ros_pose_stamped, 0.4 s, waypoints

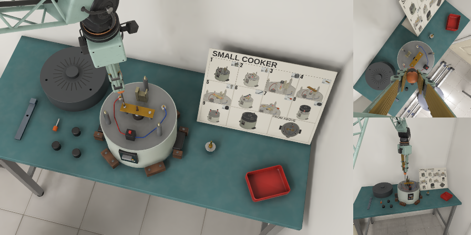R 725 -368 1123, 1 -2 -100, -87 -49 0, 32. Base. Camera 168 -679 2141, 43 10 -90, 24 -97 0
pose: {position: {x: 0.7253, y: -0.3682, z: 1.1227}, orientation: {x: 0.863, y: -0.506, z: 0.011, w: 0.006}}
gripper: {position: 0.0316}
base: {forward: 0.0000, left: 0.0000, turn_left: 0.000}

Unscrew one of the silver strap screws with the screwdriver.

pose: {position: {x: 0.7281, y: -0.3677, z: 1.1223}, orientation: {x: 0.656, y: -0.755, z: 0.008, w: 0.009}}
gripper: {position: 0.0002}
